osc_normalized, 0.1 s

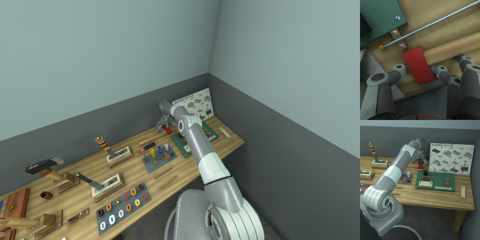R 722 361 25, -1 3 -100, -22 98 3, 44, tips 0 -36 175, 30 97 175, 0 31 177, -30 99 175. Base. Camera 20 165 917, 68 7 -73, 10 -99 0

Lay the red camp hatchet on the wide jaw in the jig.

[0.000, 0.000, 0.000, 0.000, 0.000, 0.000, 0.61, 0.000, 0.000, 0.000, 0.000, 0.000, 0.000, 0.000, 0.000, 0.000, 0.000, 0.000, 0.000, 0.000, 0.000, 0.000]
